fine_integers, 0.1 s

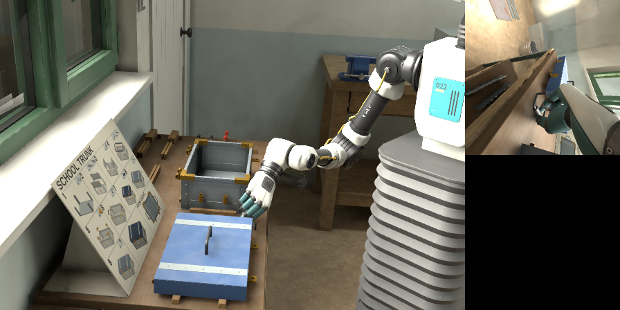R 485 -328 37, 46 -39 -80, 67 74 4, 0, tips 14 38 124, 16 59 126, 7 44 66, -9 38 60, -20 38 54. Base. Camera 1439 550 765, -66 -65 -38, -71 70 4
48543,-32838,3708,9223,23385,-2629,0,1425,3835,12414,1582,5866,12618,681,4401,6610,-925,3788,5952,-2027,3848,5378,0,0,0

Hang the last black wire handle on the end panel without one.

48491,-32816,3857,9228,23391,-2617,0,1625,4990,12013,1766,4760,12281,674,4401,6598,-949,3775,5905,-1959,3854,5397,10,5,6
